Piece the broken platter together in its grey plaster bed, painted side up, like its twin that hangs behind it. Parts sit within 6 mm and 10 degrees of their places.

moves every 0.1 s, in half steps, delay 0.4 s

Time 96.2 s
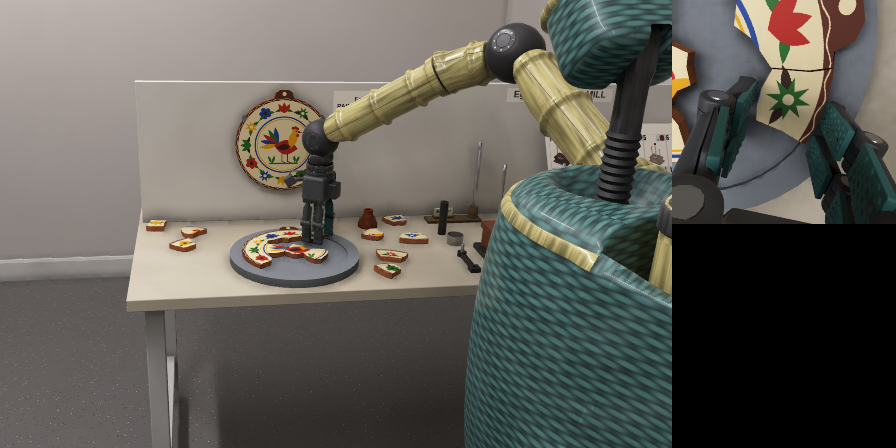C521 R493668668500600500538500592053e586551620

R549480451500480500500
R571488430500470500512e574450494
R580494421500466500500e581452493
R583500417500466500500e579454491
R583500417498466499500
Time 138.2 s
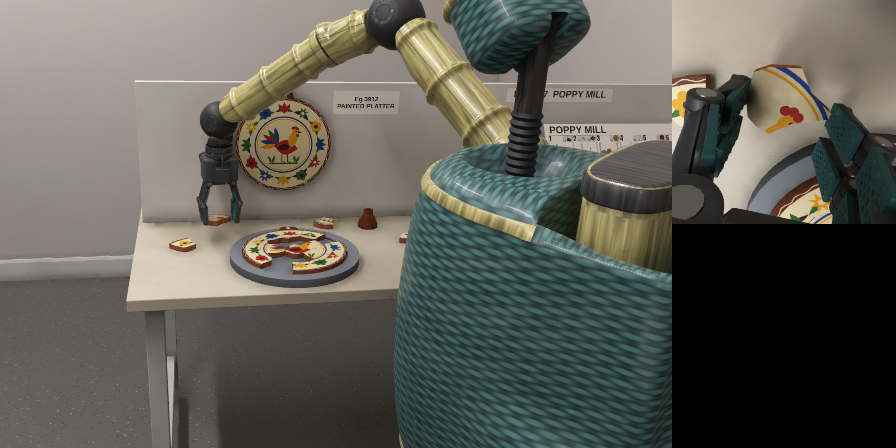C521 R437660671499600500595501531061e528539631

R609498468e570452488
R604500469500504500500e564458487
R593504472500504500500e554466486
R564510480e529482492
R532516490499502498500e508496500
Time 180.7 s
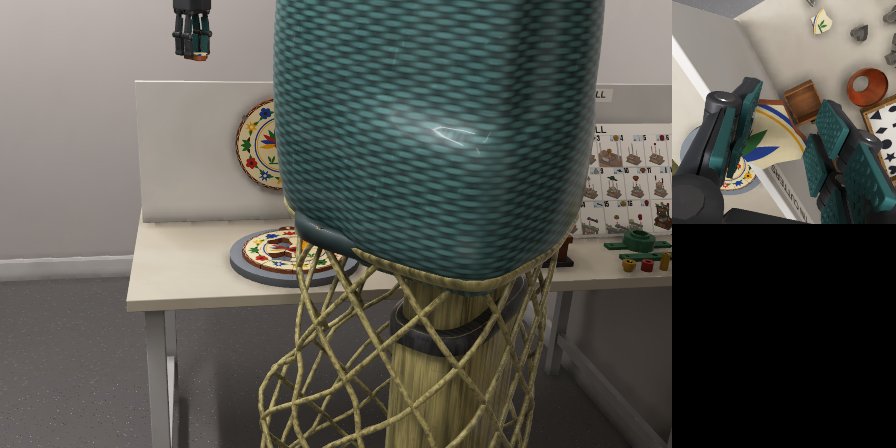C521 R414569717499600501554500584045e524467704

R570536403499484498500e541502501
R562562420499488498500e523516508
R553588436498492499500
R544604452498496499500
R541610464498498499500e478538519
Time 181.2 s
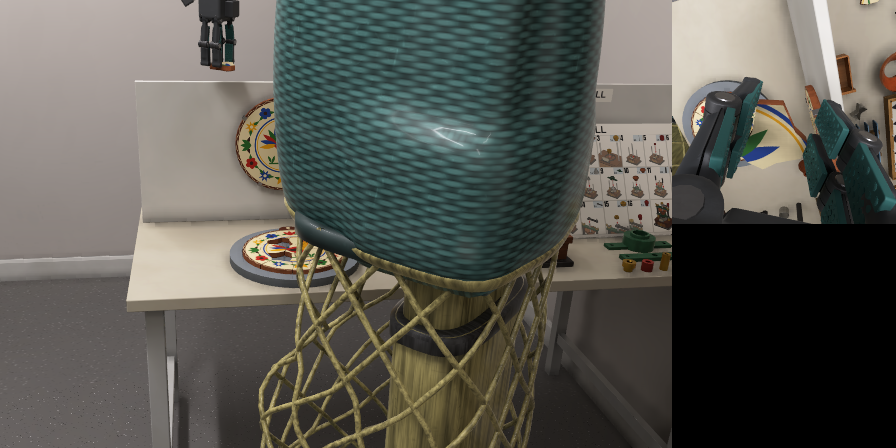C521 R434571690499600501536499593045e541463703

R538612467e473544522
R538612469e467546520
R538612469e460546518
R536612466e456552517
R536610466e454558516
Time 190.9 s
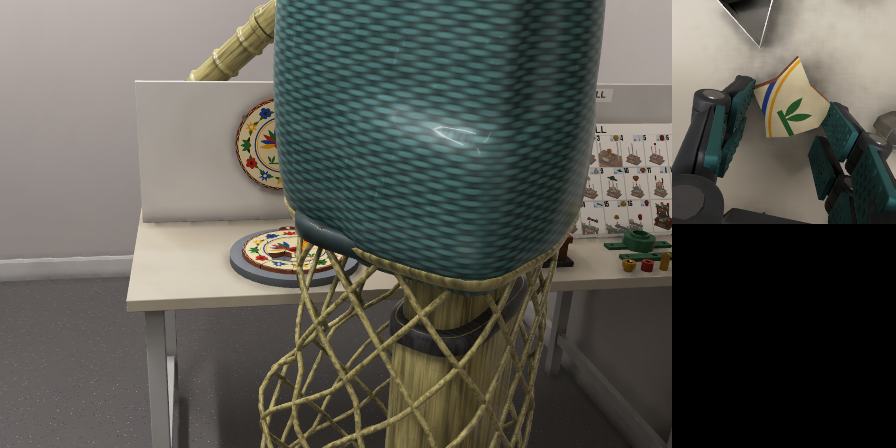C521 R401666747500600500548500588055e485533706

R501440498
R498416499e525442509
R498388499e534430512
R501374498
R501372496
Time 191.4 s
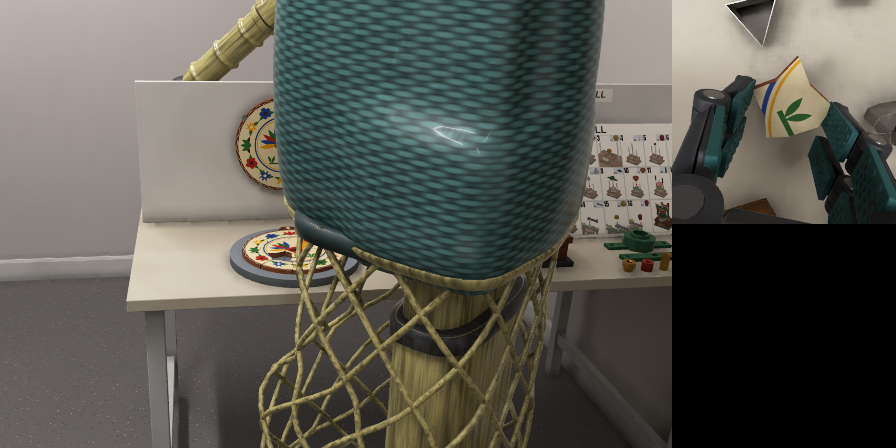C521 R401659748500600500548500588055e486527707

R499372498e531424500
R498374499e532432498
R500374500e530434496
R501374498e529436493
R499372498e525438490
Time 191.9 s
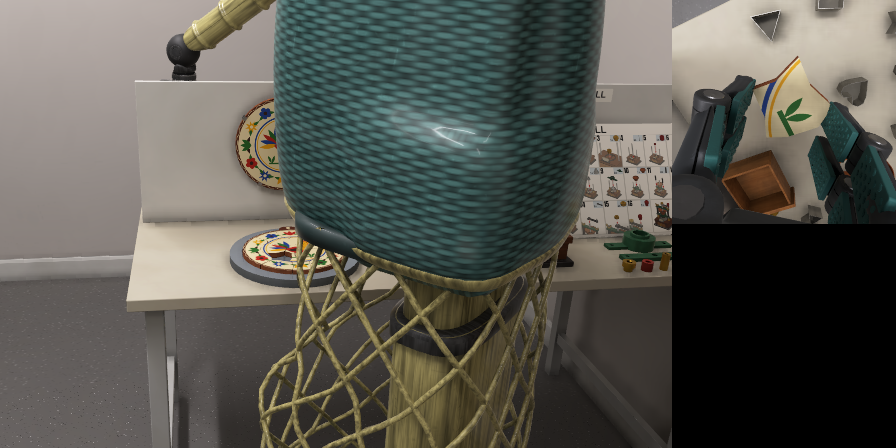C521 R401630748499600501548500588055e494506709

R499374496e524440488
R507378483e532438488
R517386467e542438489
R536412439
R553444413498502499500
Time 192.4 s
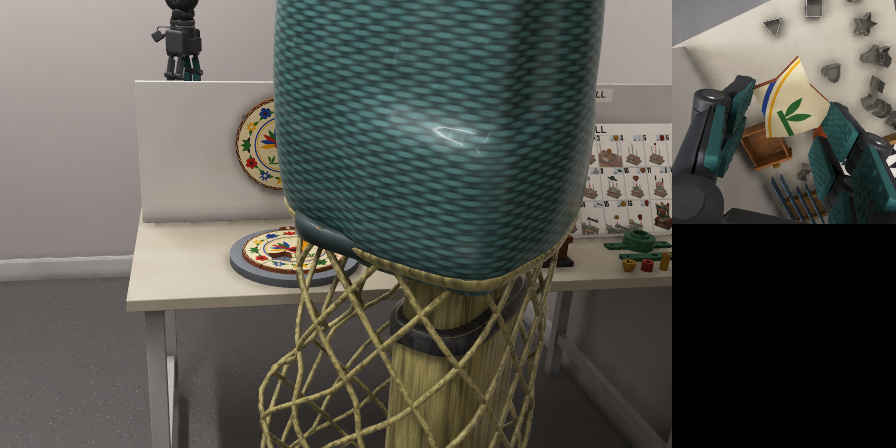C521 R401595748499600500548500588055e503488707

R559472398498504499500e575452492
R563490393e571462493
R563500391499502498500e565468491
R563502391e560472492
R563500391498504499500e557474491
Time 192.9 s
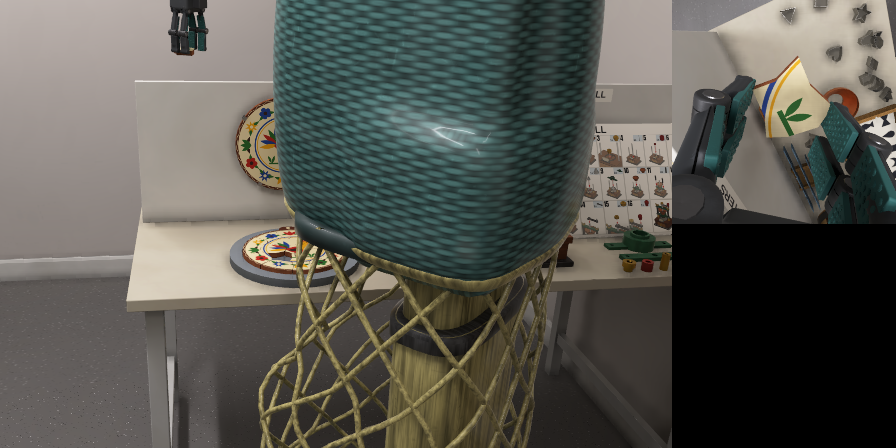C521 R408569735499600501549500587055e518470704

R563502391e553476488
R563512391498502499500e544482489
R564526395499502498500e535488493
R560548404e519496497
R555570414e501504502
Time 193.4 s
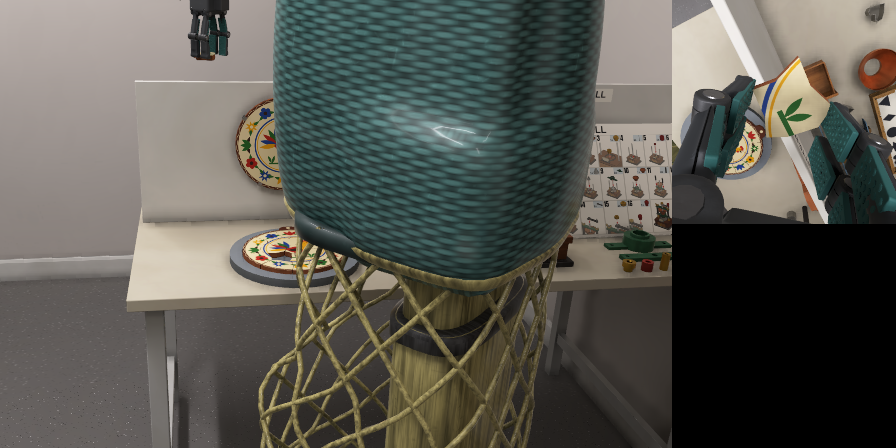C521 R426568706499600501551500586055e536461702

R547586426498502499500e485512508
R542596437e470518510
R541600441e459524512
R541602441e450530515
R541600443e444534516
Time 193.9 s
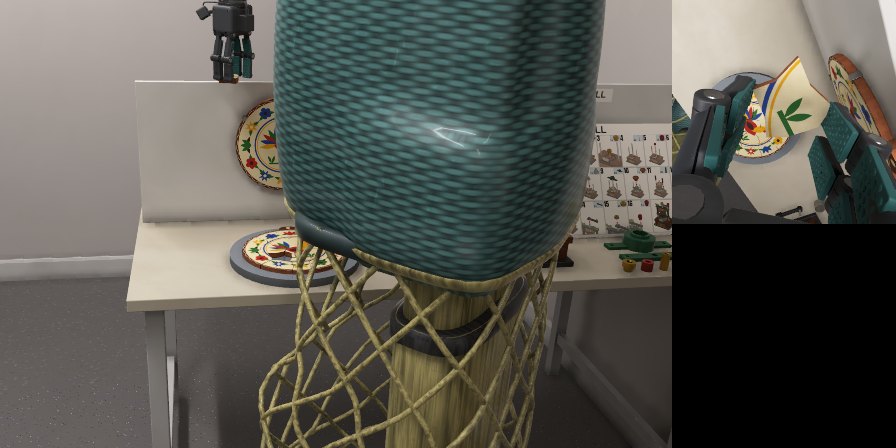C521 R443578679500600501553499585055e544458700

R541600443e437542516
R540600445e438556520
R540600445e443572526
R543602443e447588527
R543600443e451602526
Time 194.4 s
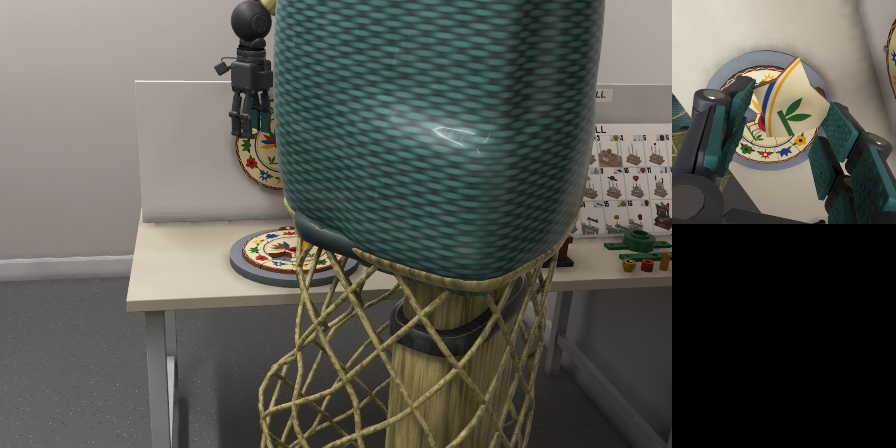C521 R455606663500600500553500585055e531465703

R540598445e461612527
R540596447e472618525
R537594448
R534590453
R523570469
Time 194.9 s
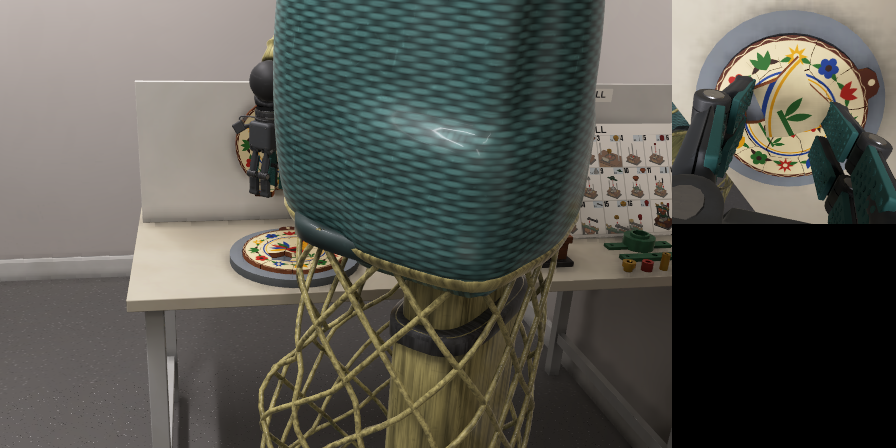C521 R467635647500600500553500585055e514486710

R513546485
R503522497
hold
hold
R501502498500498500500
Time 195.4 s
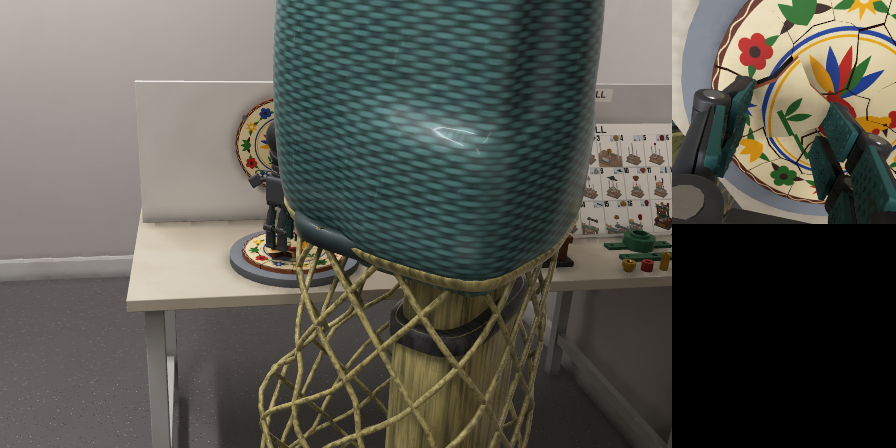C521 R476660634500600500553500585055e506517714

R501506498
R500510500
R500512500
R500510500
R500506500
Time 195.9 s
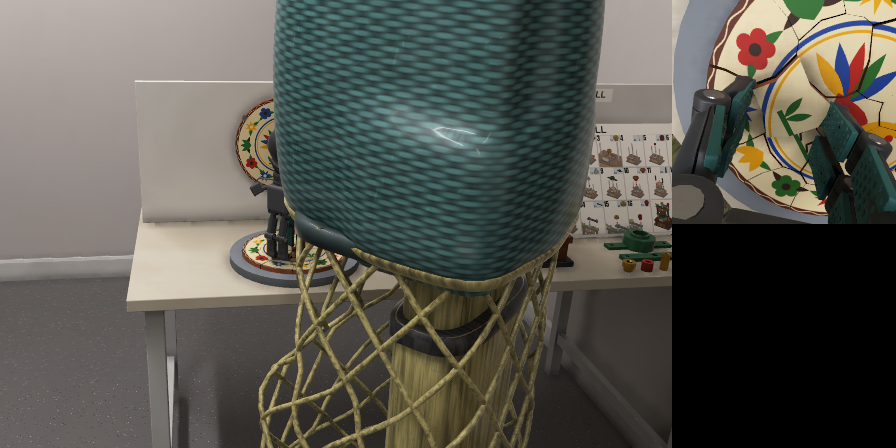C521 R476663634500600500553500585055e506520714

hold
hold
hold
R500500500500500500510
R500500500500500500506
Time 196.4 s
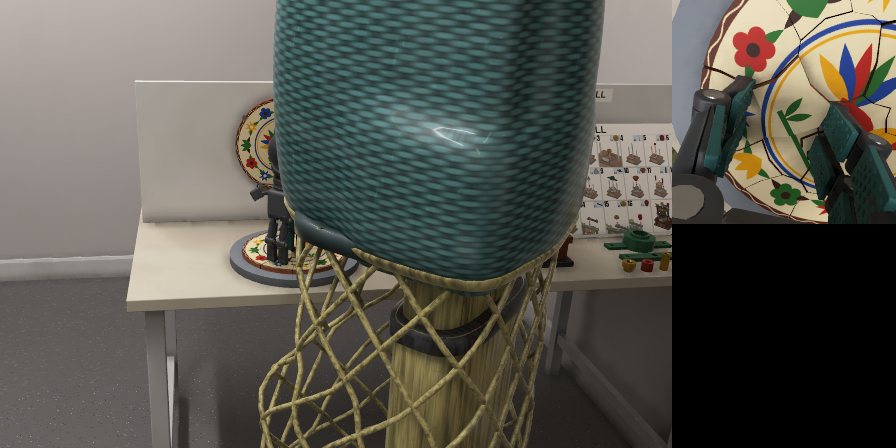C521 R476666634500600500552500585055e505522714

hold
hold
R501490498
R501474498
R495452496500500500529
R491428489
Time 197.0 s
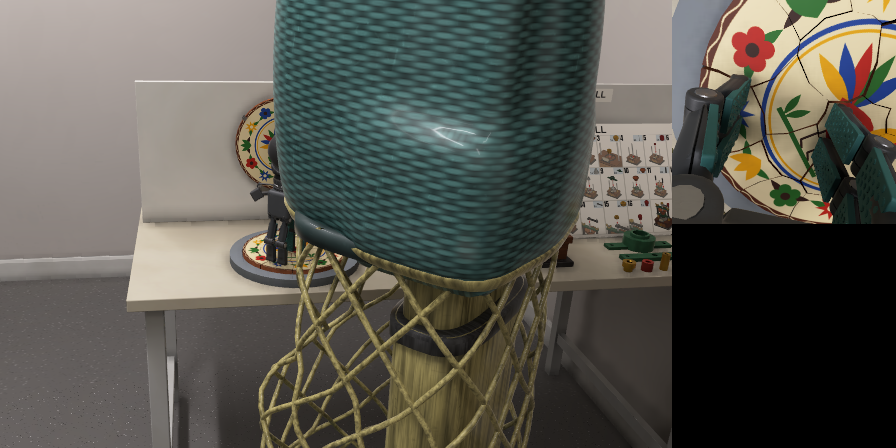C521 R477666634500600500552500585061e505522714

R473414476
R452410456
R437412443
R432414440
R436418441
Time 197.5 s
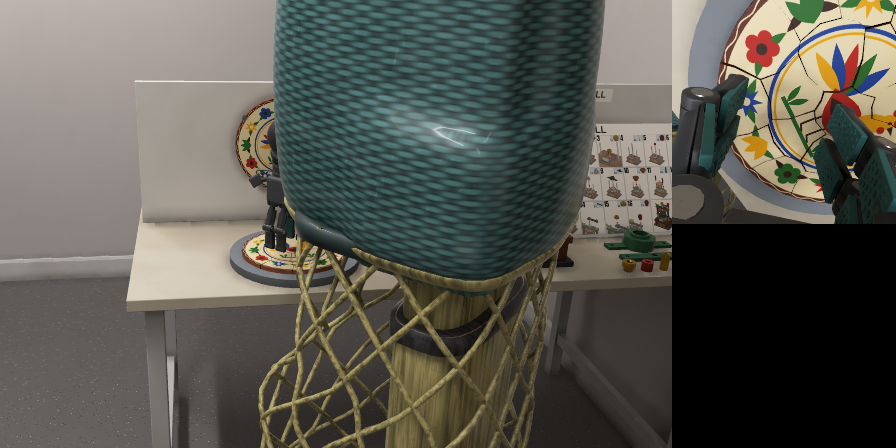C521 R476655633499600500553501585073e507514714

R438420446
R448436455
R465464468
R480486482
R491496495
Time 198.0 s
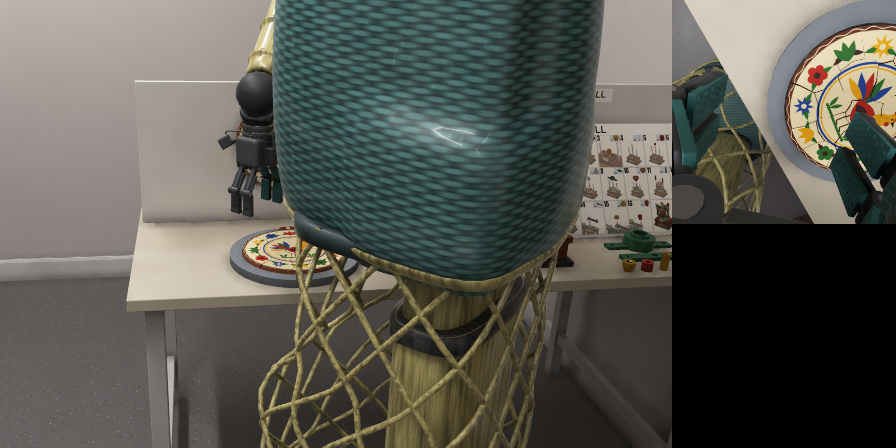C521 R460631619500600500553500585090e491495705

hold
hold
hold
hold
hold
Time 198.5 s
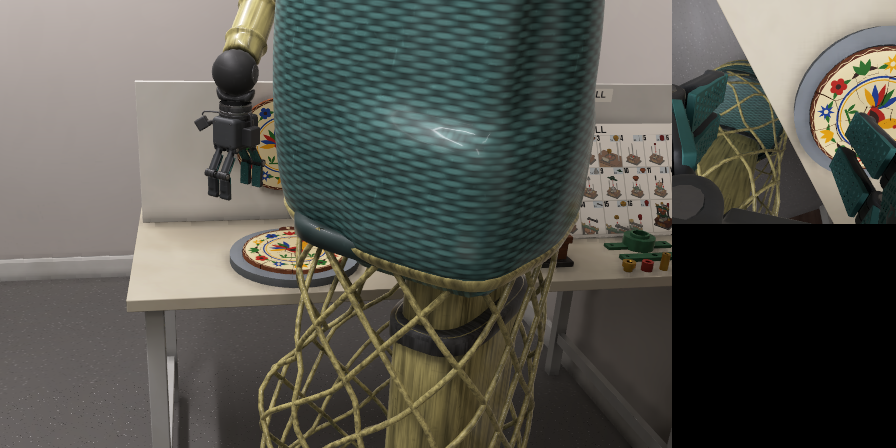C521 R452622612500600500552500585090e483486698

hold
hold
hold
hold
hold
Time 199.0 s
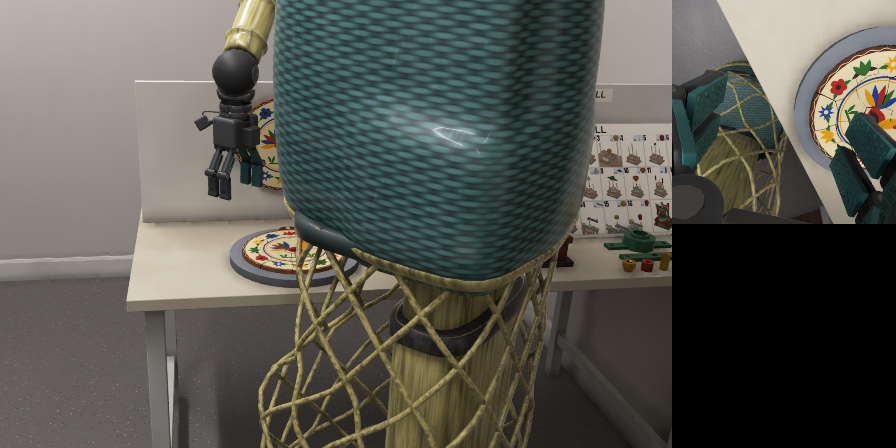C521 R452622612500600500552500585090e483486699

hold
hold
hold
hold
hold
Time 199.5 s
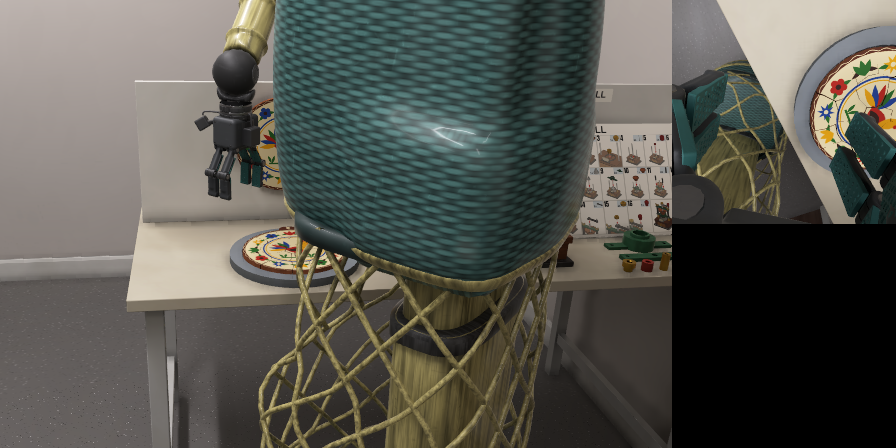C521 R452622612500600500553500585090e483486699

done
